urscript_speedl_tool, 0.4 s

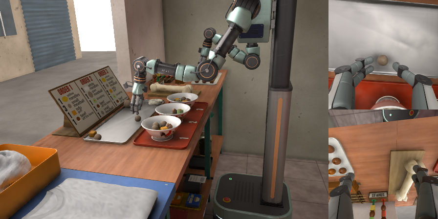R 227 383 1862, -23 97 8, -33 0 -94, 126, tips 0 -75 146, 12 74 147, -12 74 147. L -163 473 1362, -17 98 5, 27 0 96, 42, tips 0 30 146, 12 -29 146, -12 -29 147. Base. Camera 1380, -2 33 94, 100 5 0

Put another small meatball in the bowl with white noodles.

speedl(in_tool([0.000, 0.000, 0.000, 0.00, 0.00, 0.00]), a=5) # right
rq_move(0) # right
set_thumb([0.000, 0.000, 0.000]) # right
set_index([0.000, 0.000, 0.000]) # right
set_middle([0.000, 0.000, 0.000]) # right
speedl(in_tool([-0.008, 0.001, 0.061, 0.00, 0.00, 0.00]), a=5) # left
rq_move(172) # left
set_thumb([0.000, 0.000, 0.000]) # left
set_index([0.000, 0.000, 0.000]) # left
set_middle([0.000, 0.000, 0.000]) # left
set_base([0.000, 0.000, 0.000])
